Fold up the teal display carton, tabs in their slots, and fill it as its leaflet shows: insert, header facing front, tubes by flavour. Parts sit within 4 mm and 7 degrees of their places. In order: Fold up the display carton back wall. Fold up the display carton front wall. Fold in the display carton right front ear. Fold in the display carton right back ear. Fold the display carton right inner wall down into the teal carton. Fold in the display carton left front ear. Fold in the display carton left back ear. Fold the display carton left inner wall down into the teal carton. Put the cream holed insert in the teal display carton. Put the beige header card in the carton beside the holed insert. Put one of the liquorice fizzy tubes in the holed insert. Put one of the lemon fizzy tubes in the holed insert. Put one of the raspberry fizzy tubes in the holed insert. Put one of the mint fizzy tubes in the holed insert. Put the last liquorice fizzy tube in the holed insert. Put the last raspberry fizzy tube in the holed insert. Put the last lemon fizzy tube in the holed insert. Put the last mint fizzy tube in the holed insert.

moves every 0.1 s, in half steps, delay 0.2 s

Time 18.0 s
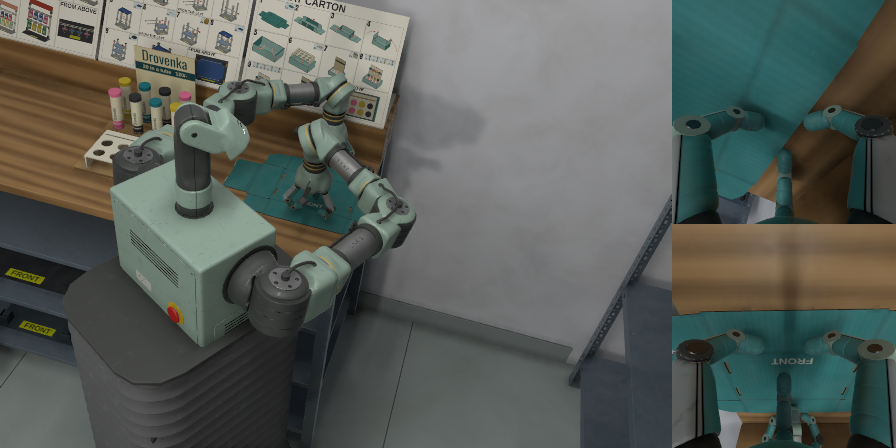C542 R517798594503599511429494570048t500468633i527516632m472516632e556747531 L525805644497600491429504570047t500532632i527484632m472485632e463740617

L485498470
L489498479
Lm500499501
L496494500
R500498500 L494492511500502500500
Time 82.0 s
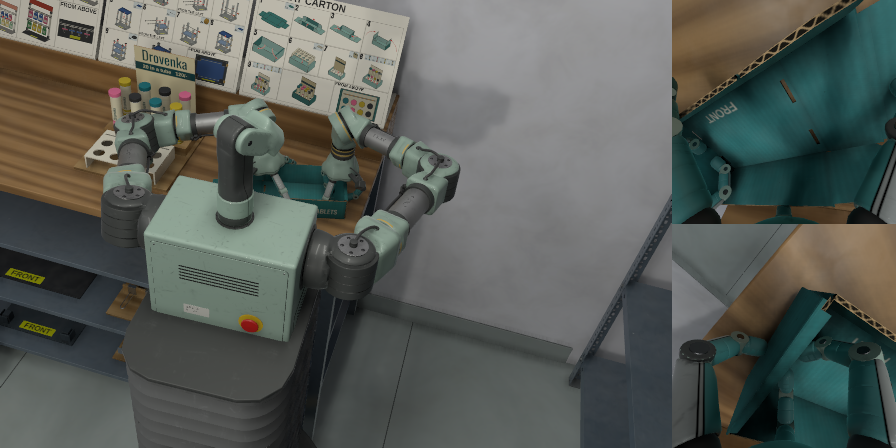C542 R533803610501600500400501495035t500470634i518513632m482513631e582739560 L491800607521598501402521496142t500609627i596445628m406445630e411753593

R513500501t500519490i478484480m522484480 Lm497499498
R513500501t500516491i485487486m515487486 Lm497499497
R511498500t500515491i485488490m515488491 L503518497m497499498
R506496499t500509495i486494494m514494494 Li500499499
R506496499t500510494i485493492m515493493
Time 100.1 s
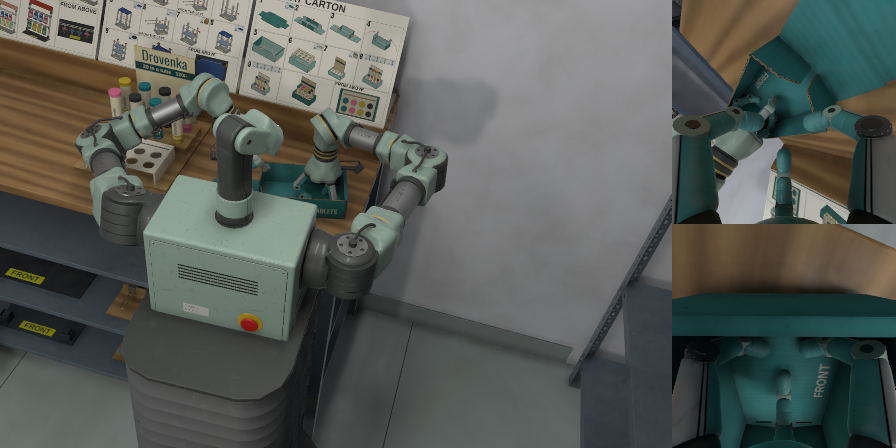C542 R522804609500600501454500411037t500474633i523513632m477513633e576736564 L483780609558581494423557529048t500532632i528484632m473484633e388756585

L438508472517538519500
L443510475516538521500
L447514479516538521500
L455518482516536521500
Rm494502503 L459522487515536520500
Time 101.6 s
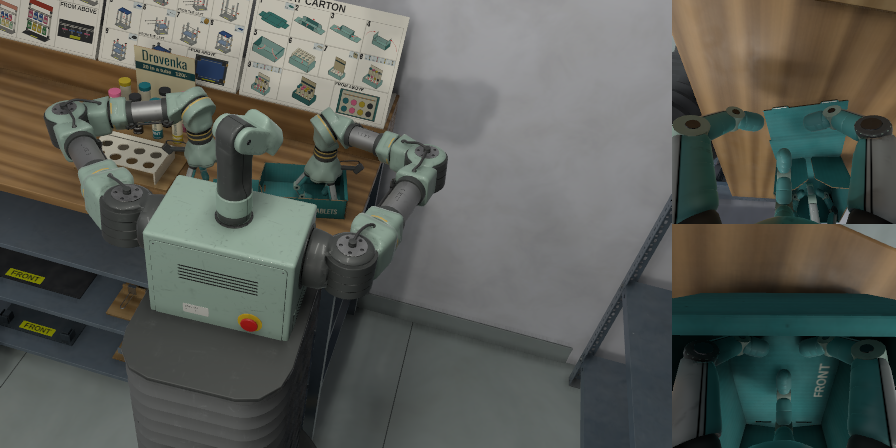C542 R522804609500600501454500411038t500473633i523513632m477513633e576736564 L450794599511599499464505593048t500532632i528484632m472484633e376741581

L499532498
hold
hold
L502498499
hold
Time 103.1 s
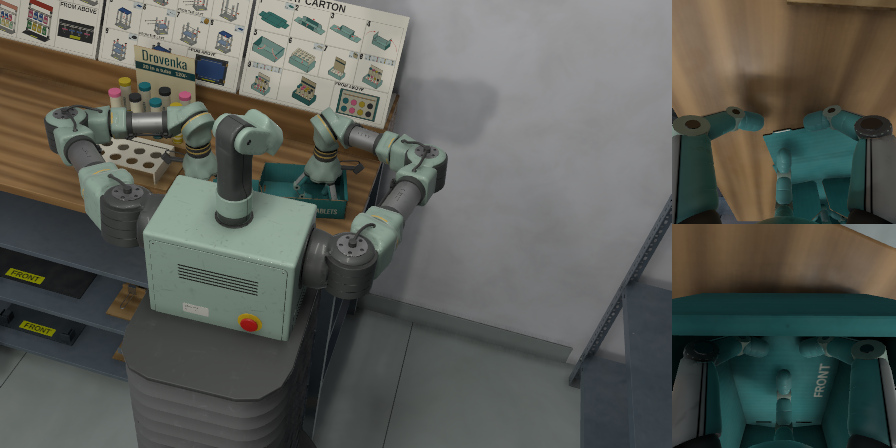C542 R522804609500600501454500411038t500473633i523513632m477513633e576736564 L449802599509600500469503595048t500532632i528484632m472484633e376745580

L513512501
L519504498
L522500499
L519500498i500500501
Rm495502504 L513498501
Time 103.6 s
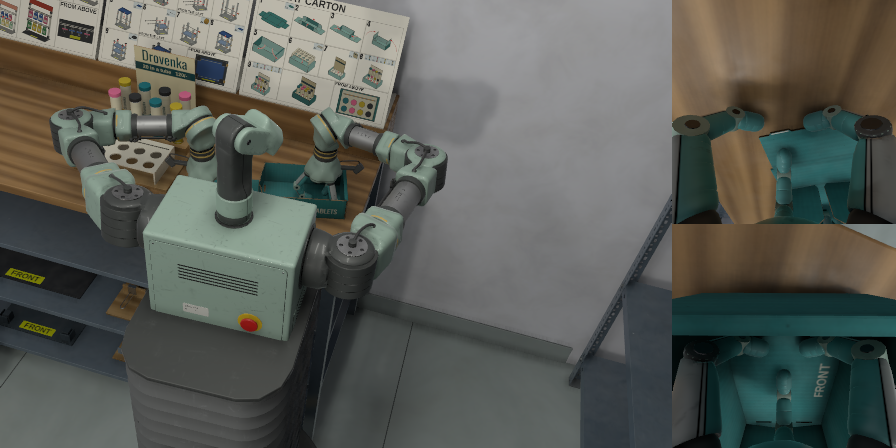C542 R522804609500600501454500411038t500473633i523513632m477513633e576736564 L452805599508600499469503595047t500532632i528484632m473484633e380746582

L513496499501502497500t500499501
Ri504505505 L512494502502502495500t500499501
L511490500509502490500
L508486499516500487500
Ri502505505 L508484499526498484500
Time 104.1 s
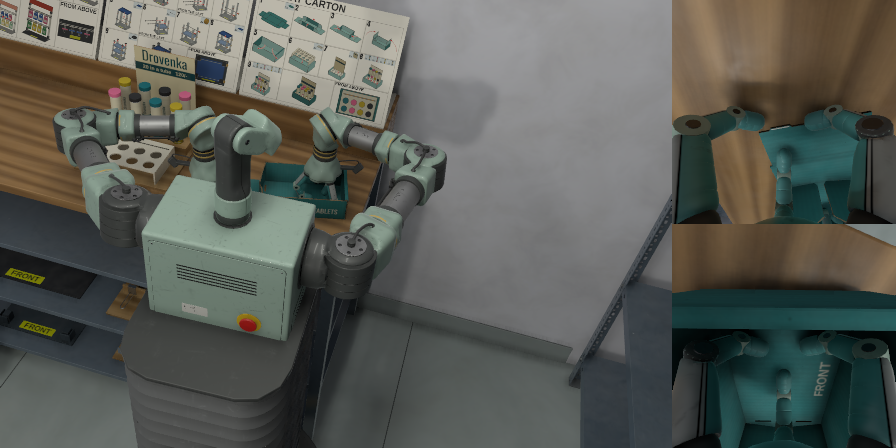C542 R522804609500600500454500411039t500473633i525513633m477513633e576736564 L453804599511599501468503595048t500533633i528484633m473484633e379747582

Rm495503503 L510486498535496485500t500497499
Ri502505505 L513488499540496487500
Ri501505505 L513488501540494487500
L515492500532488488500
Rm495504503 L513496501523482488500
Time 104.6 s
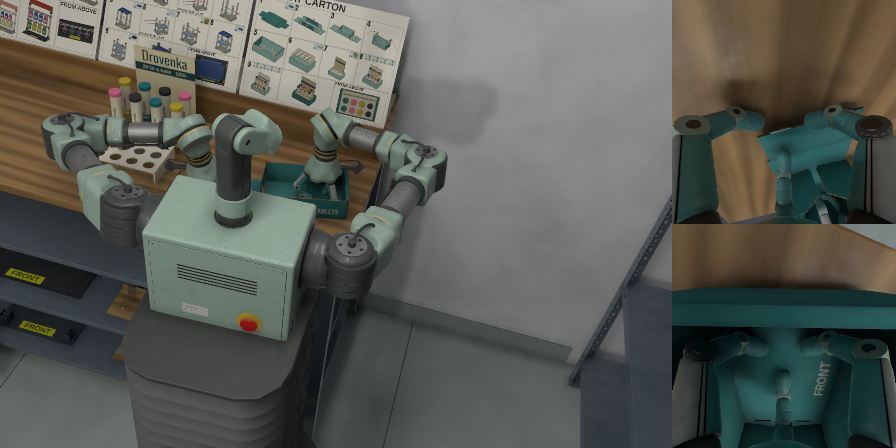C542 R522804609500600500454500411039t500473633i525513633m477513633e576736564 L454801600520595526463483591048t500532633i528484633m473484633e373749578

L512498502514486492500t500498500
Ri501505504
Ri500505504
hold
hold
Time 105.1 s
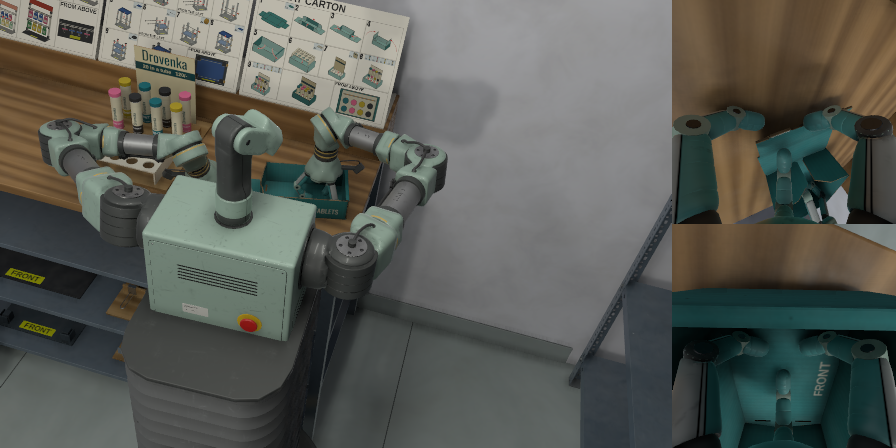C542 R522804609500600500454500411039t500473633i524513633m476513633e576736564 L455801600522590538454476585047t500532632i528485633m473484633e373751577

Rm496504503 L512500502498488494500e509500507
L514498503493476490500
Ri499505504 L515494504488466483500t500499501i499499500
L513494505485468480500
Rm497504503 L509494507483474481500
L503498507482480484500
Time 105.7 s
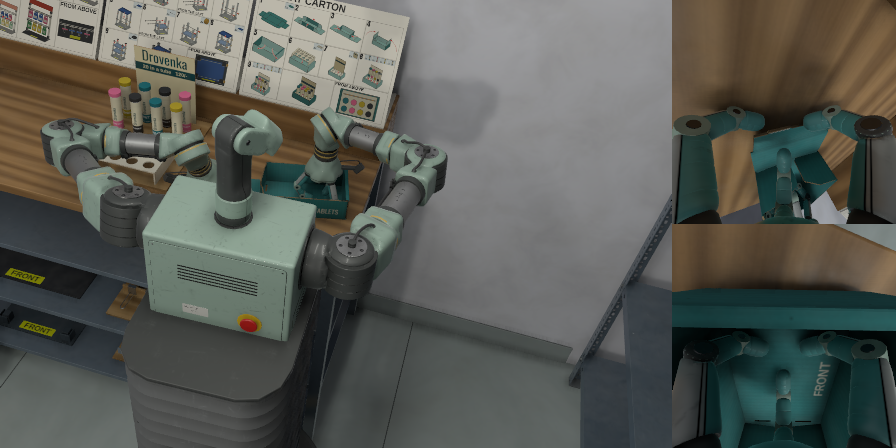C542 R522804609500600500454500411039t500473633i524513633m476513633e576736564 L457800601523591536438485577047t500532633i527484633m473484633e374752577

L501500506483486486500t500499501
Rm497504502 L498500505482488488500i499500499
Ri499505503m498504502 L500490509482492488500
L505478515479496487500
Ri499505503 L510456518485498485500t500501499i499500499
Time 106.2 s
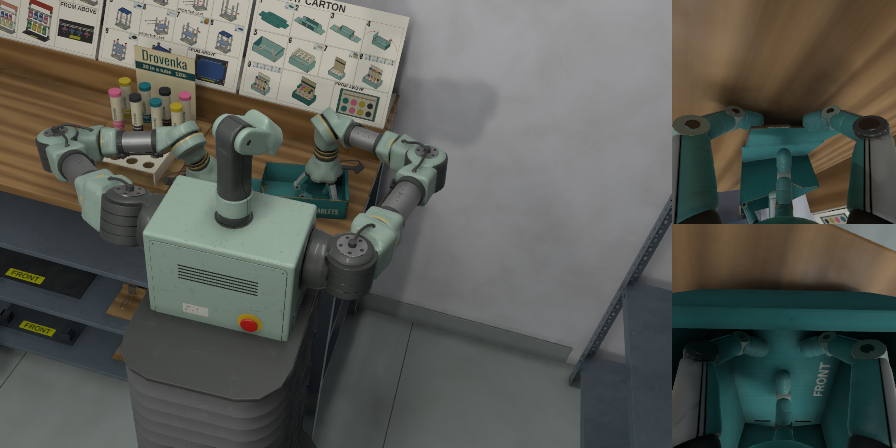C542 R523804609500600500454500411039t500473633i524514633m476513633e576736564 L457800602529592526428502570047t500531634i528484633m473484633e372754575

Rt500501500m499504502 L516438517493498483500
L531420517499498483500i498501500
L548414516499498483500
Ri498504503 L567416514500500485500
Rm499503502 L579426511501500487500
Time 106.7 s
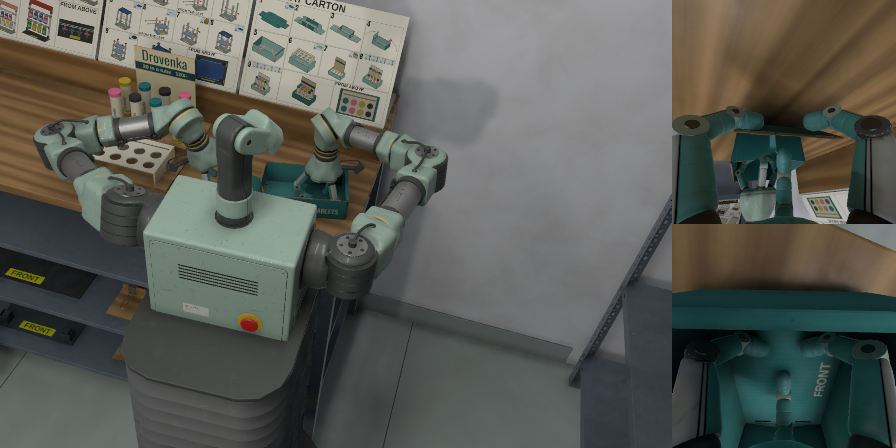C542 R522804609500600501454500411039t500474633i524514632m476514632e576736564 L464785606541589521429517568048t500532633i528485633m473484633e373751577

L592444506
Rt500499500 L596460504i498500499
Rm500503503 L597480502i498499499
Ri499503504 L584492503497498499500t500502502i500498502m498499503
L541490504492488497500t500502501i501497503
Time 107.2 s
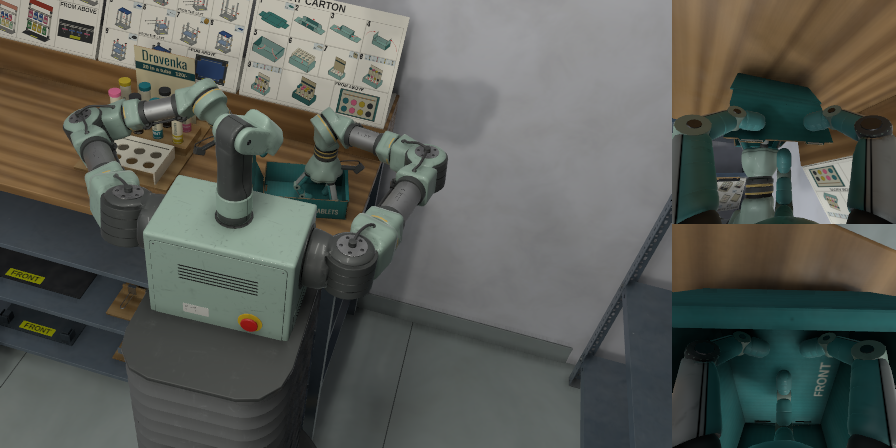C542 R522804609500600501454500411038t500473633i523514632m476514632e576736564 L482775608545587521429520568047t500532633i527485632m473484633e390747588

L487480506484478494500t500502503i504496506m496498504
L434470503478470490500t500504504i505495506m497498503
Ri500503503m500503502 L408472499473468488500t500502503i505496506m497498503
L410482498476474489500t500504505i506496507m497498505
Ri501502503 L427494497477480492500
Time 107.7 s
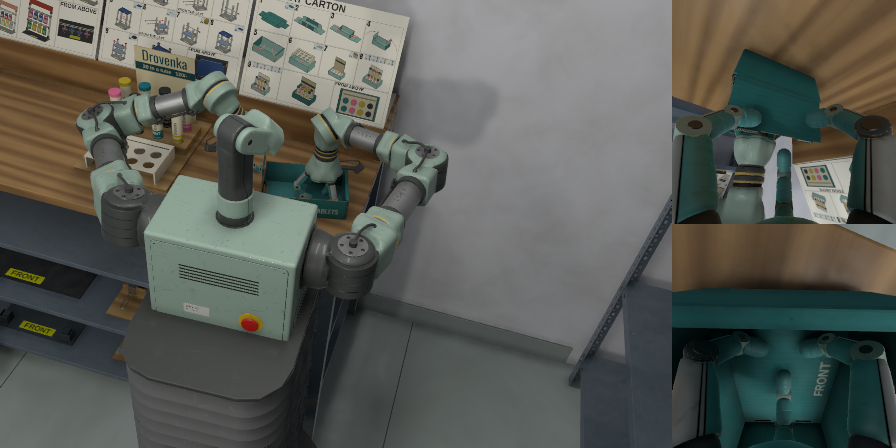C542 R522804609500600501454500411038t500473633i522514633m477513633e576736564 L479771609546587518421531553058t500536637i533480640m468482638e388747587

L442502497480484494500i503498503m499499502
L445508498481484495500t500503503i502499502m498499503
L432518499478478494500t500503503i500501501
L420532498472472497500t500504504i500501501m497498504
Ri502502503 L420548496468468496500t500504503i501500501m497498503
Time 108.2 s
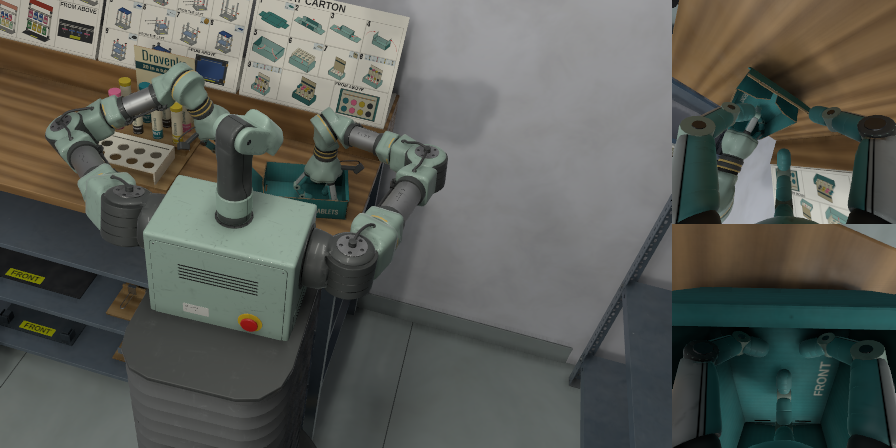C542 R522804609500600501454500411037t500473633i522514632m477513633e576736564 L463772608549587510417543534068t500541643i538477645m464479644e375750579

L434560494469468498500
L459568492471468498500e470528465
Rt500501500 L483568492476470500500
Rm498504502 L512560493485480500500
L532550497
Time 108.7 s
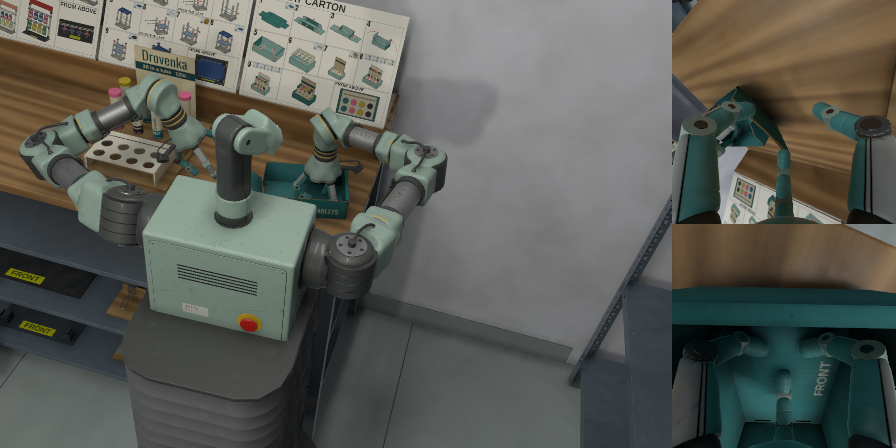C542 R522804609500600501454500411037t500473633i523514632m478513632e576736564 L450785607550587502413550502074t500545646i539477646m461477646e365756569

L532530497
Ri502502504 L519514498500500500500
hold
hold
Rt500499500
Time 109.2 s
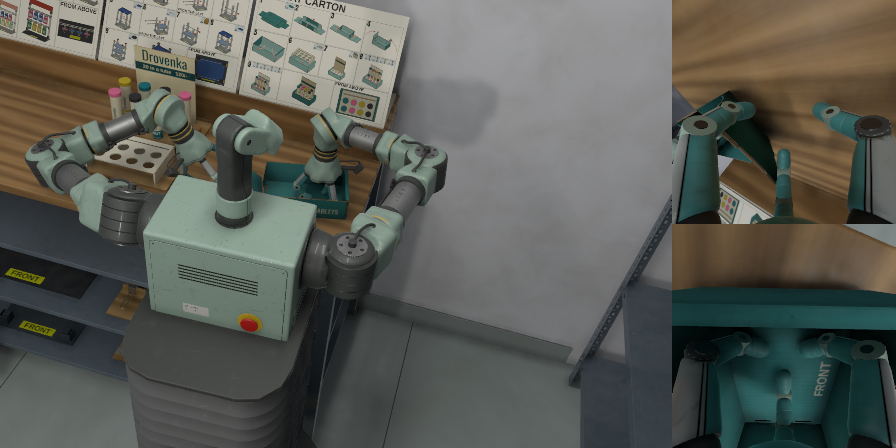C542 R522804609500600501454500411037t500474632i523514632m477513632e576736564 L454792606549587502413550497074t500545646i539477646m461477646e368760570

L504494500
Ri503502504m498504503 L526486504500502500500
L547472508
Rt500500501m497504503 L567460508
L570454505
L572458501
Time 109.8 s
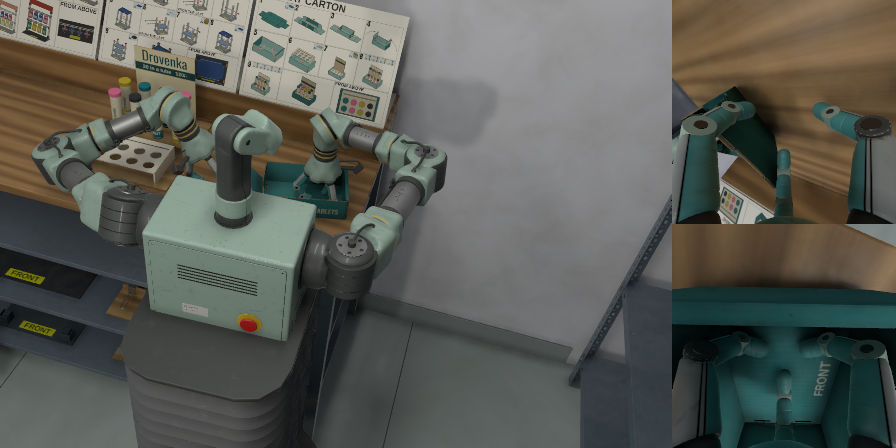C542 R522804609500600501454500411037t500474632i523513632m478513632e576736564 L462788608550587501413550498074t500545646i539477646m461477646e373759575

Rm497503503 L574464499
Ri503502505 L576474500
L576484500
L572494501
Ri504502504m496503503 L567502499
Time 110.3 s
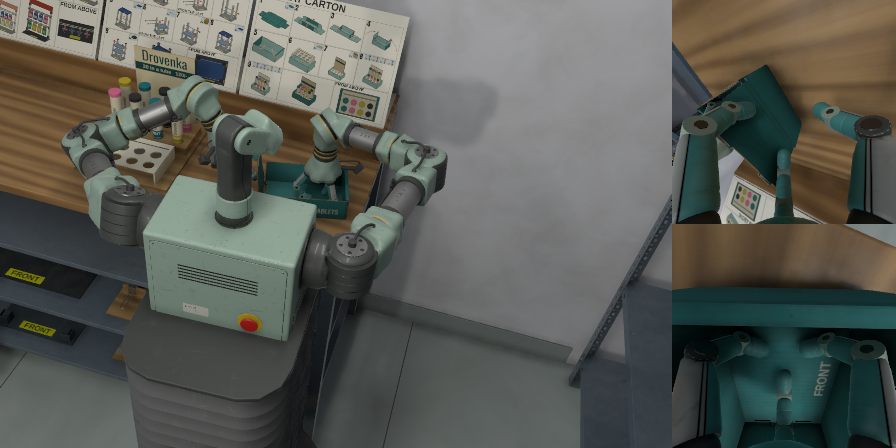C542 R522804609500600501454501411037t500474633i523514632m477514632e576736564 L477782608549587501413549498074t500545646i539478646m461478646e387757584

L561512500
L556522499500502504500i500497501
L548532499499500518500
L537534499499500533500m499498501
L523534499500500539500
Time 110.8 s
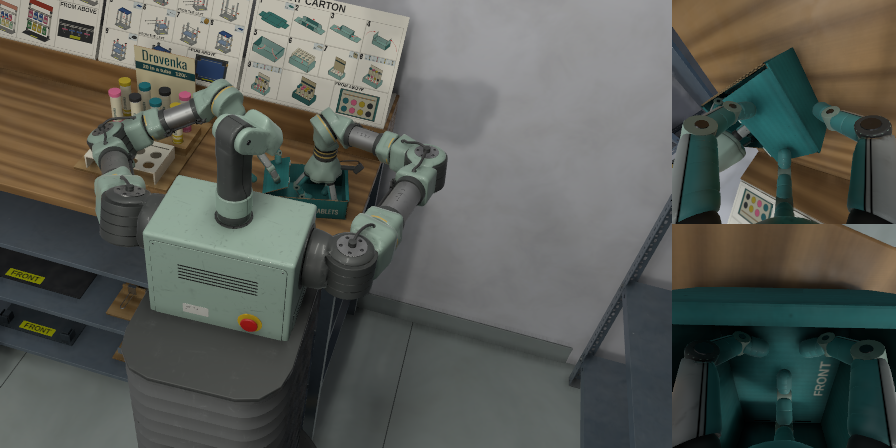C542 R522804609500600501454501411037t500474633i523513632m477513632e576736564 L490785608547588501412547498073t500545646i539477647m462478646e400757589

Rt500499500 L511530500500500541500t500498499i499501499m501500500
Ri505502504 L502528499501500537500t500494500i494504499m507504499
L497526499499500533500t500489498i487508497m514509497
L497528499499500527500t500480495i475515492m525515491
L497530499500500524500t500473489i466520484m533520483
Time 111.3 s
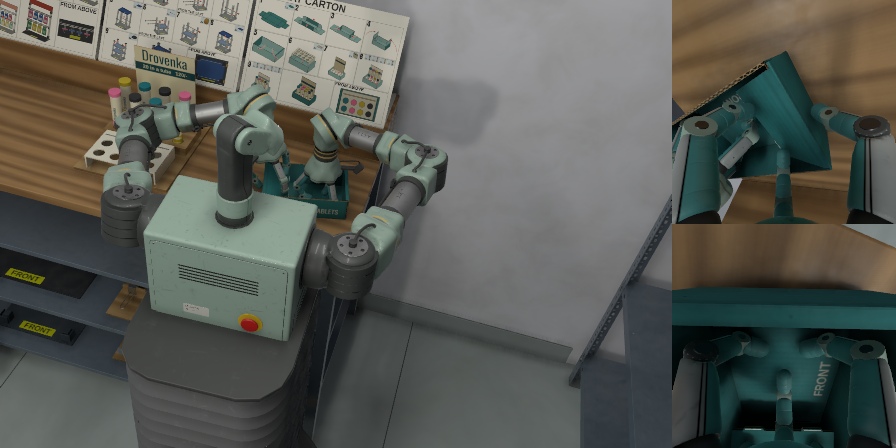C542 R522804609500600501454500411037t500473633i522513632m477513632e576736564 L492793608517599500402517498057t500537645i531481645m469481645e414749594

Ri506502505 L499532498500500520500t500473489i470518483m530519482
L504532498501500517500t500480491i484511489m516511489
L508532499499502513500t500483488i495505484m506505485
Rt500501500m495503503 L506538499499502513500t500483486i499503490m502503490
L504540498t500488488i503501493m498501494
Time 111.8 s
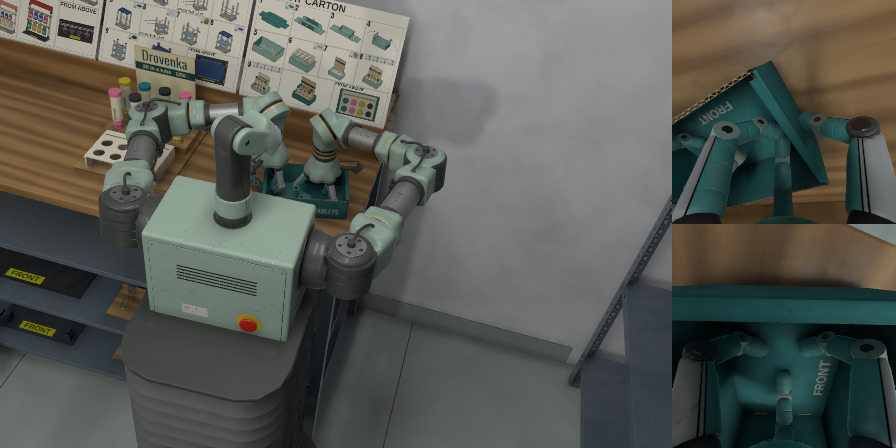C542 R522804609500600501454501411038t500473633i523512632m477513632e576736564 L490797608503600501400503497013t500526640i506494632m494494631e420745595

Ri505504505 L502534499t500497494i510497502m489497503
L499530498t500503499i517493507m483493508
L497526499t500499500i514495508m485495509
L495514498t500504501i503502504m497502504
Rm496501503 L492504497t500499499i491508497m509508497
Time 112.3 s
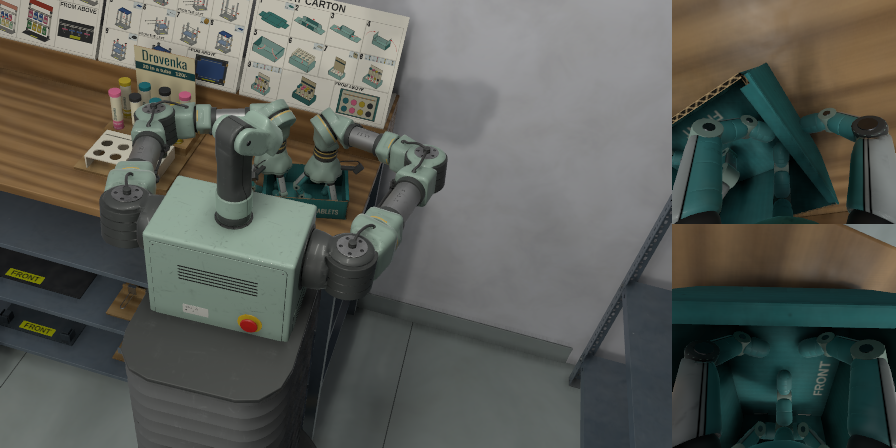C542 R522804609499600500454500411038t500474632i522513632m476514633e576736564 L490802609499600500400499498035t500528633i520486631m481486631e422747595

Rt500499500m497501503 L489502496t500491496i482513490m518513489
L488502498t500483491i476516481m524516480
Ri507503505 L485502500t500483491i480516481m520516481
Rm498500503 L485500500t500483490i484514488m515514488
L488498498t500486492i485510491m514510491
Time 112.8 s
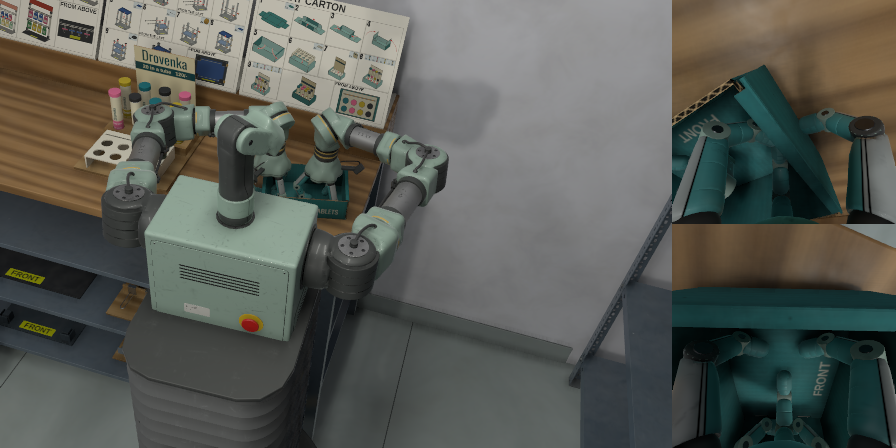C542 R522804609499600501454500411038t500473632i522513632m476514633e576736564 L488803608499600500400499498007t500520630i507498625m494498624e420748595

L490496498t500490495i487506494m513506494
Ri507504505 Lt500492496i489506495m511506495
Lt500496498i492504497m508504497
Lt500498499i495503498m505503498
Lt500494496i489507492m511507492
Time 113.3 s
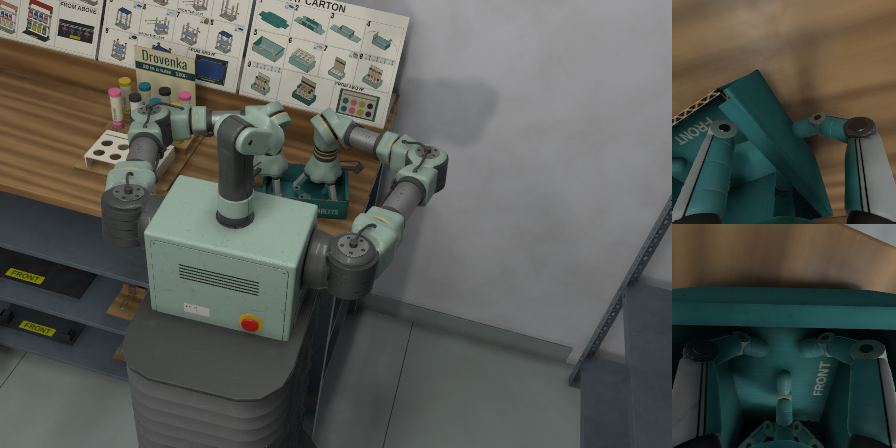C542 R522804609499600501454500411038t500473632i523513632m477514633e576736564 L488803608500600500400500498006t500518631i506496630m494496630e419747595

Rm498500503 Lt500487491i482511483m518511483
Lt500485489i479513479m521513479
Lt500483488i477514477m523514477
Rm498499503
Lt500482488m523515477
Lt500482487i476515476m524515476
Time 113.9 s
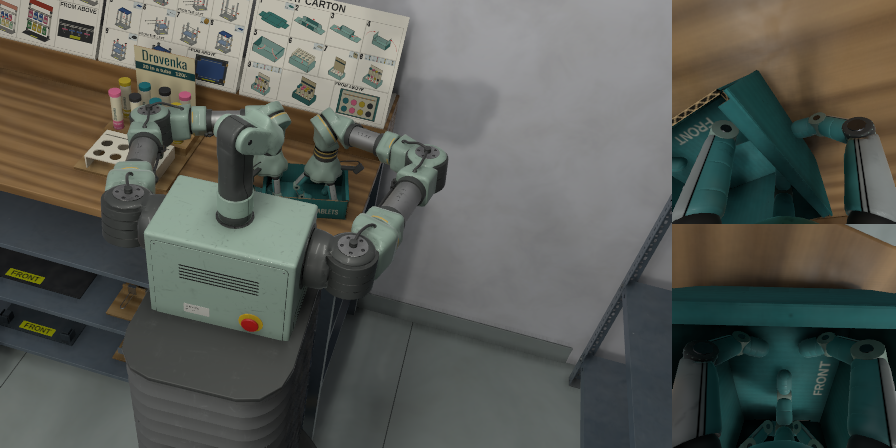C542 R522804609499600501454500411038t500473632i523513632m477514633e576736564 L488803608500600500400500498005t500517631i506496631m495496631e419747595

Ri507505505
R503506497 Li476515475m524515475
R505488496
R506458498499502498500 Lt500482486
R506418498
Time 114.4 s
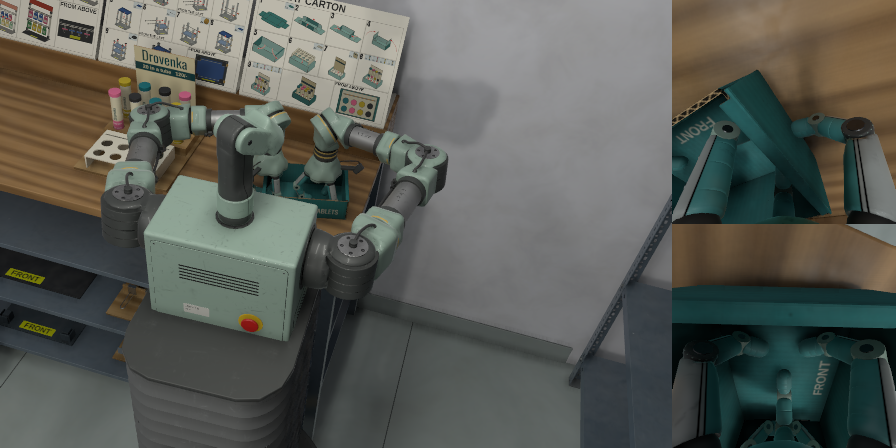C542 R522804609499600500454500411039t500473632i524514634m476513634e576736564 L488802608500600500400500498004t500517632i506496632m495496632e419747595

R501386493502502504500i498499498m501500498 L489504500
R499374483504502509500i495497496m502500497 L477504508500502500500
R494378466504502518500i494496496 L459504516500506500500
R488384448505502526500 L441504526500510500500
R484390439508500534500 L427504532500514500500
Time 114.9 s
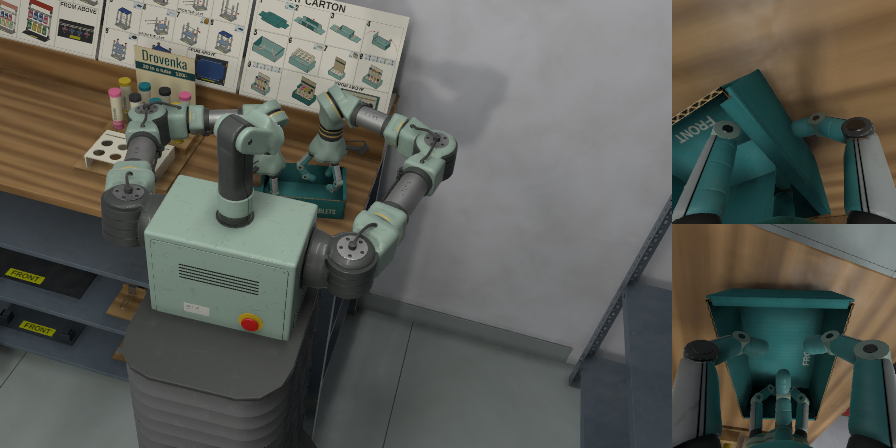C542 R523782606495600502453499412040t500473632i525515634m477513633e580723561 L485802610500600500400500499004t500517632i506496632m495496632e416747595

R482396434510500537500 L419504535500514500500
R485410441508500534500 L417504536500514500500
R488430453505500526500 L416504537500514500500
R491454469503500516500 L416504537500514500500
L415504539500516500500
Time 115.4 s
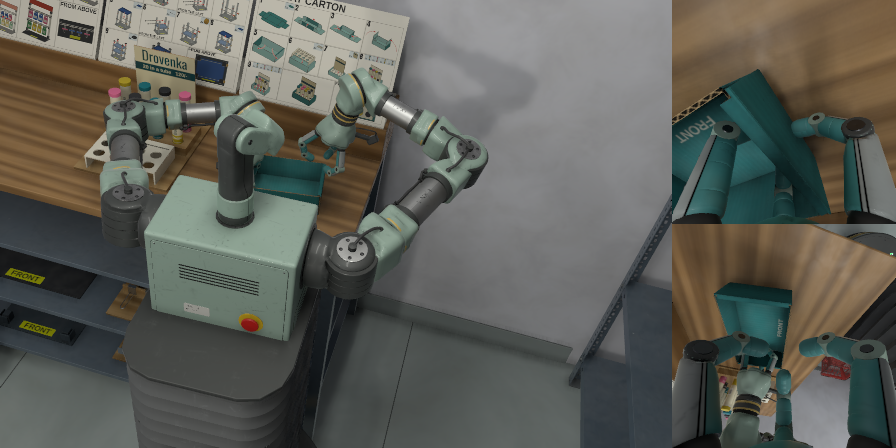C542 R519760594470595508453493412038t500473632i523513633m477513633e593720551 L468802617500600500400500510004t500517632i506496632m495496632e402745592

R496492495499500503500 L416504537500516500500
L417504536501514502500
L427504532501512502500
L441504526500510500500
L459504516500508500500t500490494i486508489m514508489
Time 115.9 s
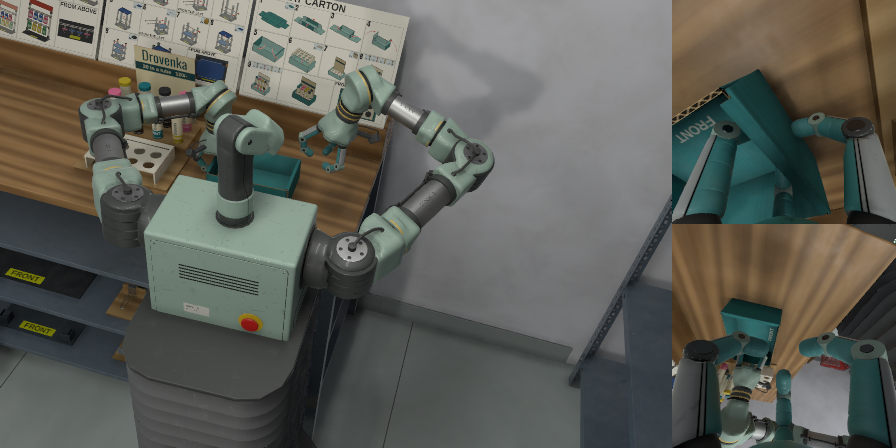C542 R518757592467594509454492412038t500473632i523513633m477513633e594720550 L449802626500600500402500521004t500517632i506496632m495496632e391742588

Lt500499500i499500500m501500500
Lt500502500i501499500m499499500
Lt500503500i502499500m498499500
L497500499t500504500i503499499m497499499
Lt500506500i508496500m491496500
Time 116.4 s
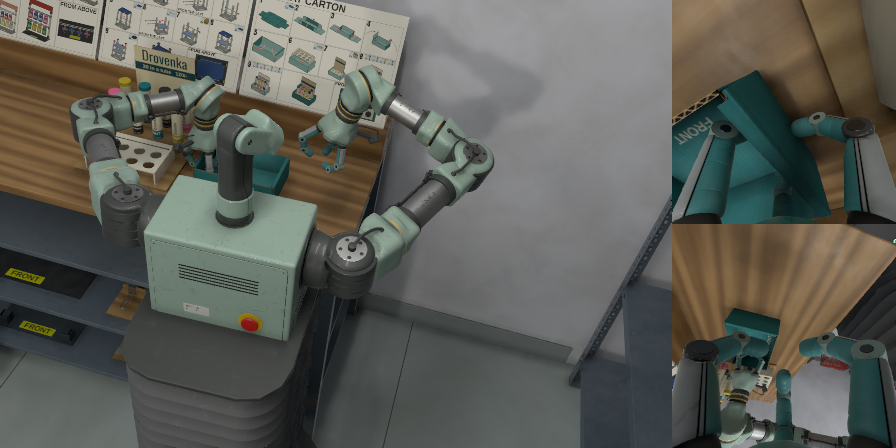C542 R518757592467594508454492412038t500473632i523513633m477513633e594720550 L446803628500600500403500524009t500520632i508495633m493495632e388742587

Lt500504500i508496500m491496500
Lt500500501
Lt500496500
Lt500495500
L499494498t500502500i505497500m494497500
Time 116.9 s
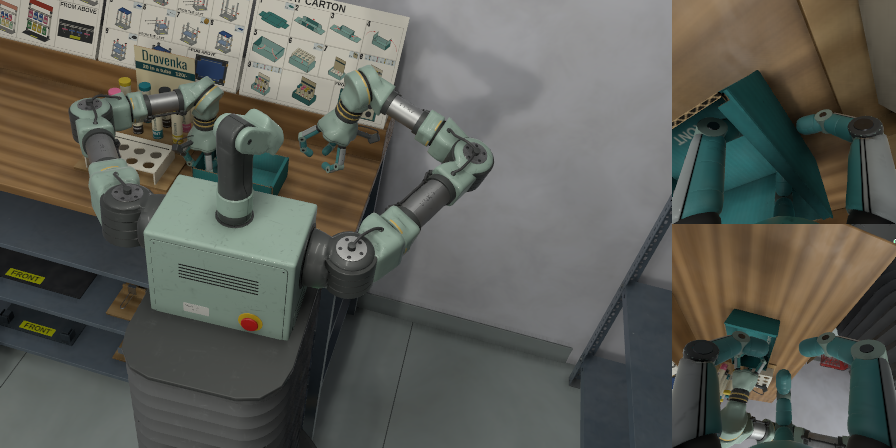C542 R518757592467594508454492412038t500473632i523513633m477513633e594720550 L445803628500600500403500524022t500521632i516491632m484491632e388742587

L497486499498498501500i505497500
L495466498
L497442497
L498426496
L501424497
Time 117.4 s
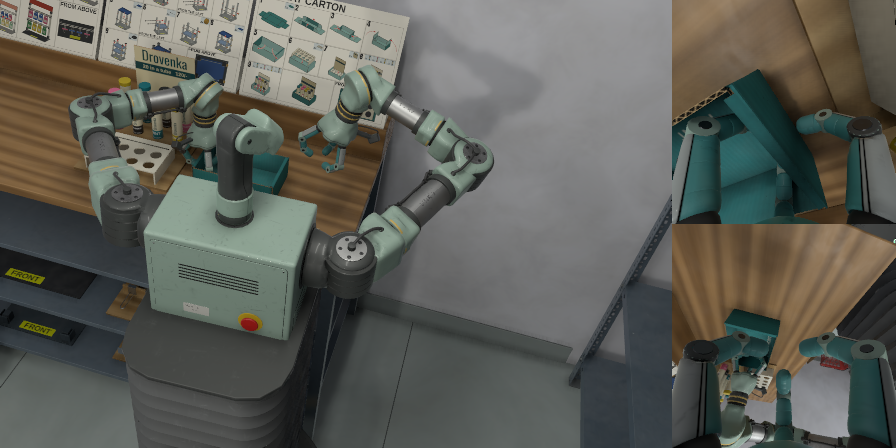C542 R518757592467594508454492412038t500473632i523513633m477513633e594720550 L445798628500600499403500523032t500524633i521488633m479488632e387739587

L501442497
L501466497
hold
hold
hold
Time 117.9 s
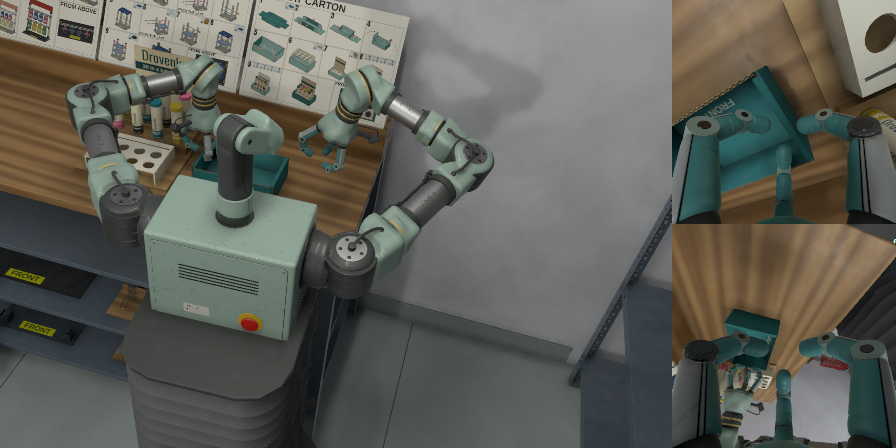C542 R518757592467594508454492412038t500473632i523513633m477513633e594720550 L445787628500600499403500523033t500524633i521488633m479488632e387732587

hold
hold
hold
L498496496
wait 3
L490494502502500499500
L481492506502502499500
L478500505
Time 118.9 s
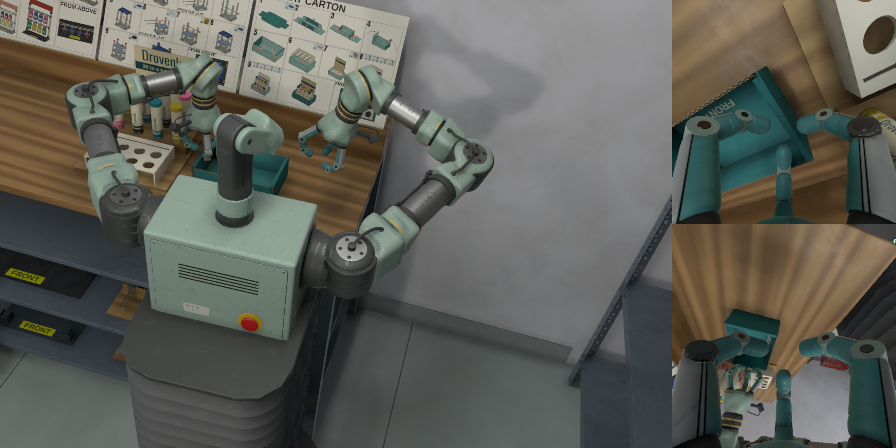C542 R518757592467594508454492412038t500473632i523513633m477513633e594720550 L444787628500600499403500523033t500524633i521488633m479488632e387732587

L484512503
L491522500
L497524499
L499522498m500500501
L499522498
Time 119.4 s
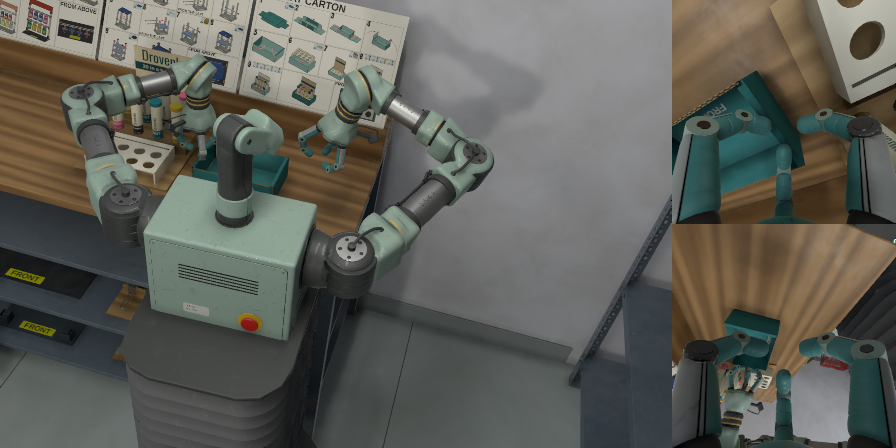C542 R518757592467594509454492412038t500473632i523513633m477513633e594720550 L441789629501600500403501524032t500524633i521488631m479488631e385733586

L497520499i500499503m500499503
L497516499i500499503
L497502497i500498504
L497484497m499498504
L497460497i500498504
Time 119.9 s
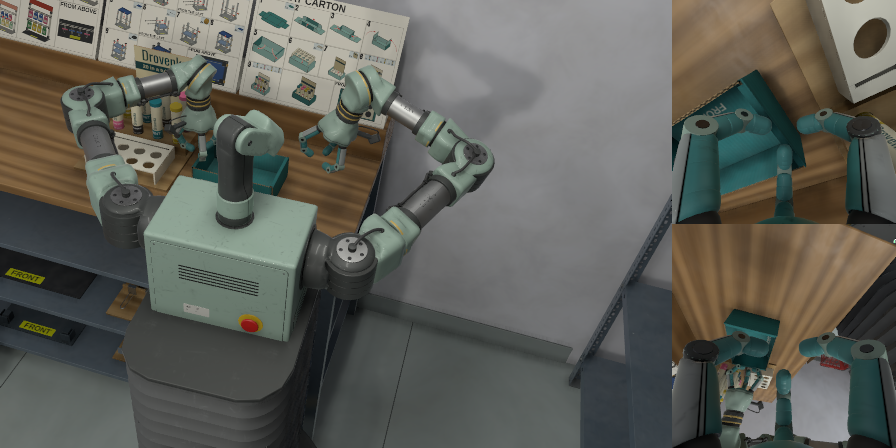C542 R518757592467594509454492412038t500473632i523513633m477513633e594720550 L442789629501600500403501524032t500524633i521489631m479489631e385734586

L499442498
L500448496i500501499m500500499
Lm501501498
Li500501498
hold
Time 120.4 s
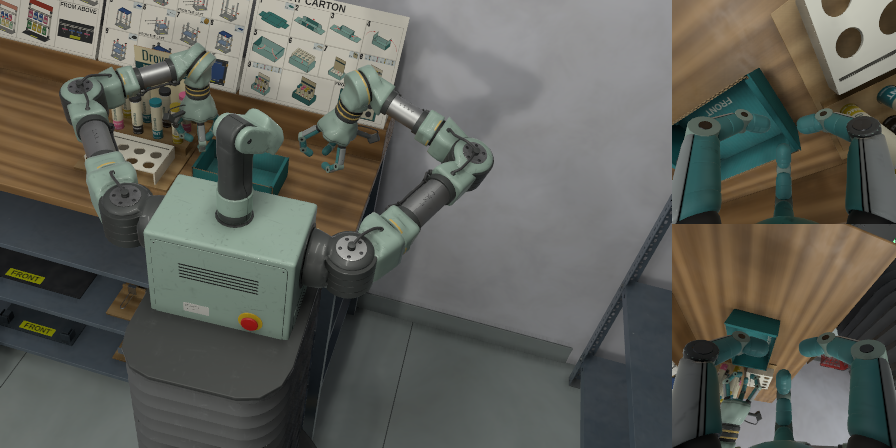C542 R518757592467594509454492412038t500473632i523513633m477513633e594720550 L441781629500600500403500524033t500524633i521488634m479487633e385728586

hold
hold
hold
hold
R499498498 L498496496502498499500 B500501498
R500498500500498500500 B499503496
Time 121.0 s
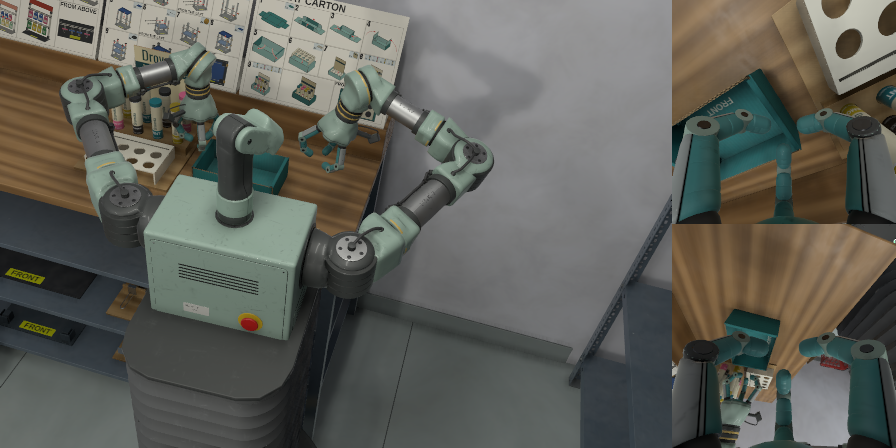C542 R518757592467594508454492412038t500473632i523513633m477513633e594720550 L441781629500600500403500524032t500524633i521488633m479488633e385728586

R499498503 L496498495 B499504494
R497498503500496500500 L493498494500496500500 B499505492
R497498503500496500500 L492498492 B499506491
R498498505500494500500 L492498492500494500500 B498508489
R498498505500494500500 L490498491500494500500 B498509488
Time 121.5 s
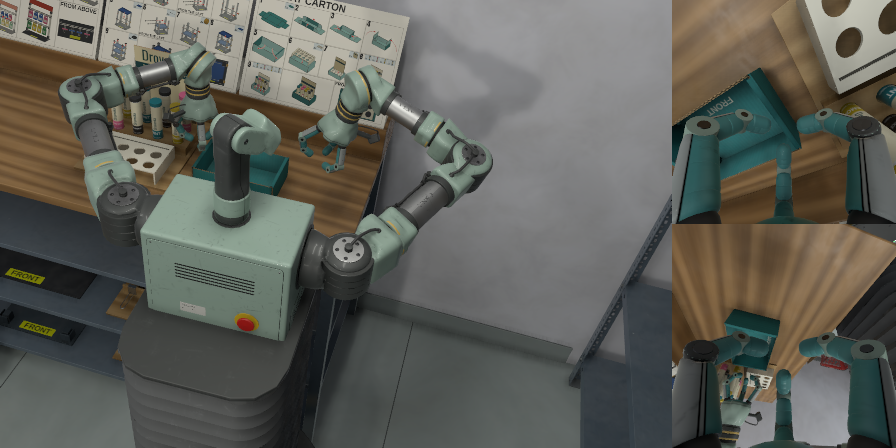C542 R518757592467594508453492412038t500473632i523513633m477513633e593720548 L441781629500600501403500524032t500524633i521488633m479488633e384729587

R496496506500494500500 L489496490500494500500 B497509486
R497496508500494500500 L487496490500494500500 B497510485
R498498510500492500500 L489498490500492500500 B497511483
R498498510500492500500 L488498488500492500500 B498512482
R495498513500492500500 L486500489500492500500 B497513480
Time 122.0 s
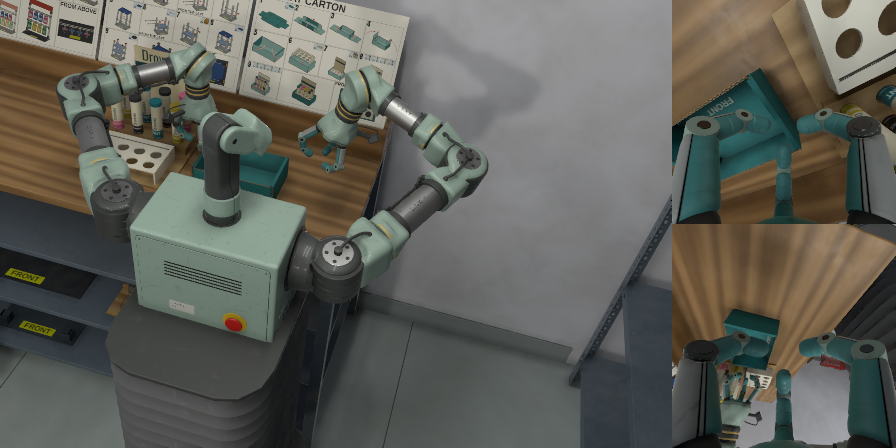C542 R518757592467594508454491412038t500473632i523513633m477513633e589720543 L441781629500600501403500524032t500524633i521488633m479488633e382729591

R497498514501492502500 L484498487500492500500 B497514479
R495498513503490501500 L484496487500490500500 B497515478
R495498513502490499500 L483496486500490500500 B497515478
R496498515500490500500 L485498485500490500500 B496516477
R497496514500490500500 L483498486500488500500 B496516476
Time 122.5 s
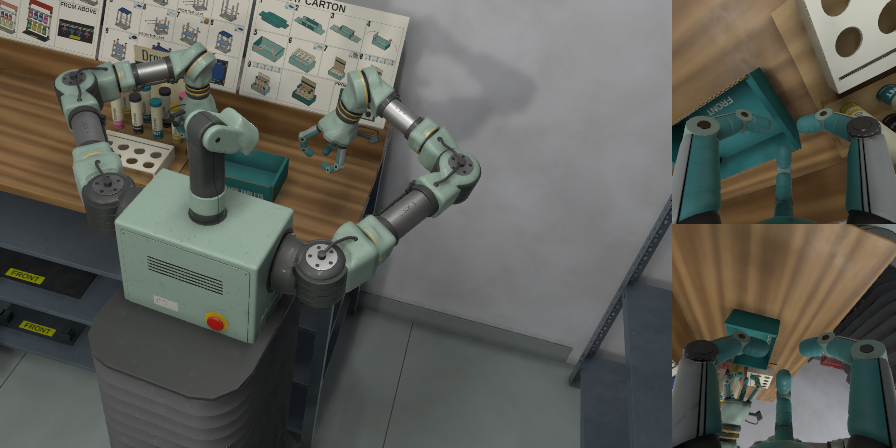C542 R518757592467594509453492412038t500473632i523513633m477513633e584720537 L441781629500600501403500524032t500524633i521488633m479488633e379729596

R497496514500488500500 L482496484500488500500 B496517475
R496498515500488500500 L480496485500488500500 B496517475
R496498517500488500500 L480498485500488500500 B496517474
R494498516500490500500 L480498485500488500500 B496517474
R496496515502488499500 L483498486500488500500 B496518473
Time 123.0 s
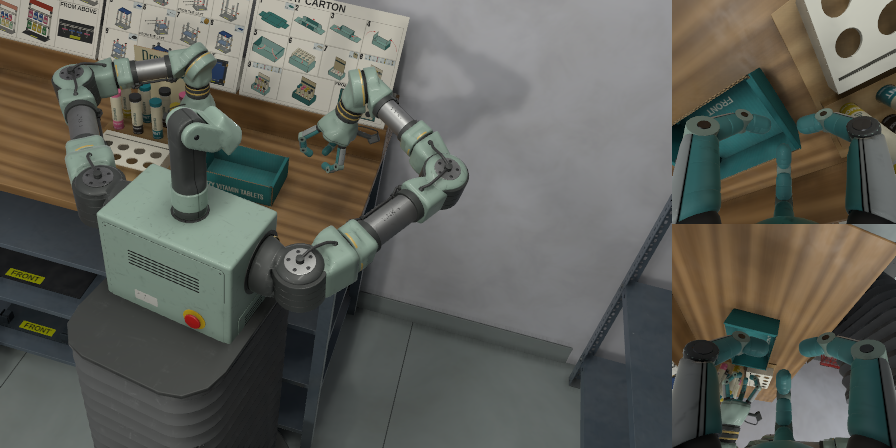C542 R518757592466594508453491412038t500473632i523513633m477513633e577719531 L441781629501600501403500524032t500524633i521488633m479488633e376730602

R496498517502488499500 L482496484500488500500 B496518473
R496498517502488499500 L482496484500490500500 B496518473
R496498517500488500500 L482496484500490500500 B496518474
R496498515500490500500 L482498484500488500500 B496518474
R496496515500490500500 L482498484500488500500 B496517475
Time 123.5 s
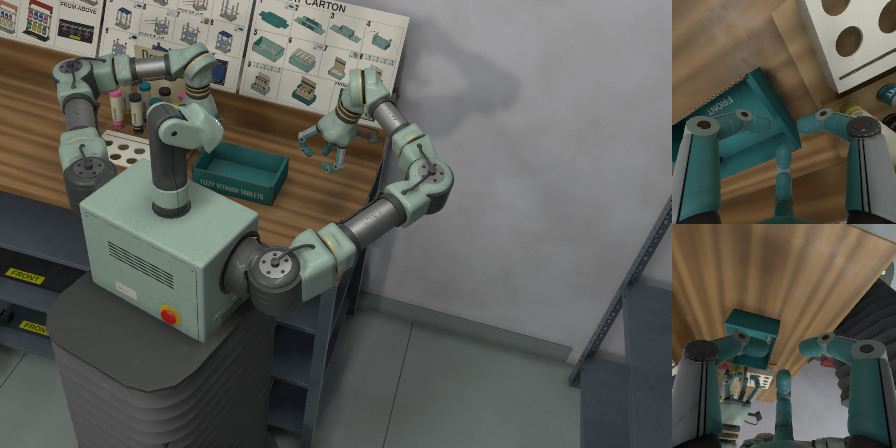C542 R518757592467594509453492412038t500473632i523513633m477513633e568717525 L441781630501600501403500525032t500524633i521488633m479488633e374731610

R496498515500490500500 L482498484500488500500 B496517475
R497498514500488500500 L483496486500490500500 B496516476
R497498514500488500500 L483496486500490500500 B497516476
R495498513500490500500 L483498486500490500500 B497515477
R497498512500490500500 L485498487500490500500 B497515478
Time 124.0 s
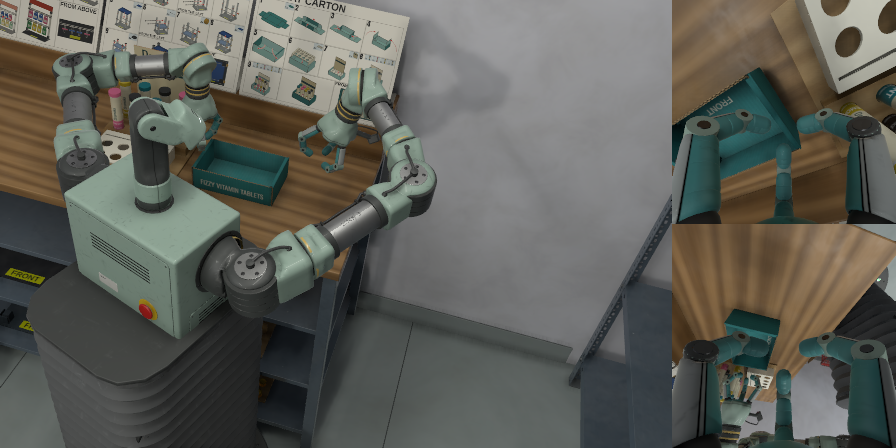C542 R518757592467594508453491412038t500473632i523513633m477513633e559716522 L441781629501600501403501524032t500524633i521488633m479488633e372732617

R497498512500490500500 L485498487500490500500 B496514479
R498496510502490499500 L485496487500490500500 B497514480
R498496510502492499500 L485496487501492502500 B497513481
R498498510502494499500 L488496488501492502500 B497512483
R498500510500494500500 L489498490500494500500 B497510484
